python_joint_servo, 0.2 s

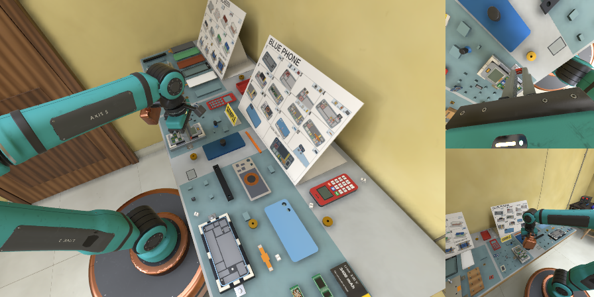R joints -47 -27 130 0 77 -125, 277 233 86, 0 0 -100, -13 -99 0, 12. Camera 496 -282 646, -13 62 -77, 99 2 -15
arm.servo_j([-0.828, -0.467, 2.269, -0.007, 1.339, -2.177])
arm.gripper.move(0.012)

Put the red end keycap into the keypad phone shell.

arm.servo_j([-0.963, -0.429, 2.279, 0.002, 1.291, -2.506])
arm.gripper.move(0.009)
